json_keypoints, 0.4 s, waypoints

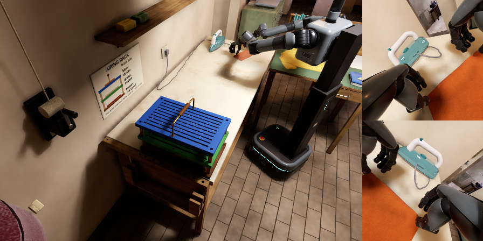R 717 -113 896, -1 0 -100, 97 23 -1, 23, tips 17 29 123, 25 67 124, 6 69 124, -15 68 121. L 701 61 895, -1 0 -100, -100 -1 1, 21, tips 17 -29 123, 25 -66 124, 6 -68 124, -15 -69 121. Base. Camera -592 1613 1885, 59 -43 -69, -58 -81 0
{"right": {"points": [718.3, -113.8, 1016.2, 696.7, -118.2, 896.3, 738.1, -108.5, 896.0], "thumb": [16.8, 28.8, 122.8], "index": [25.3, 66.8, 124.3], "middle": [5.6, 68.7, 124.5], "ring": [-14.5, 68.4, 120.7]}, "left": {"points": [702.0, 61.0, 1014.7, 680.6, 61.1, 894.9, 721.7, 61.4, 894.6], "thumb": [16.9, -29.3, 122.9], "index": [25.3, -66.3, 124.3], "middle": [5.6, -67.5, 124.4], "ring": [-14.5, -68.7, 120.5]}, "base": [0.0, 0.0, 0.000]}

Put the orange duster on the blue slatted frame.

{"right": {"points": [717.5, -113.6, 998.7, 695.4, -118.2, 878.6, 740.5, -107.6, 878.8], "thumb": [16.4, 25.3, 123.4], "index": [25.2, 68.4, 124.9], "middle": [5.6, 68.2, 124.4], "ring": [-14.6, 68.3, 120.7]}, "left": {"points": [701.0, 61.6, 997.7, 678.9, 61.8, 877.6, 724.5, 62.1, 877.9], "thumb": [16.5, -25.8, 123.8], "index": [25.2, -67.6, 124.9], "middle": [5.6, -68.5, 125.0], "ring": [-14.6, -68.6, 120.6]}}
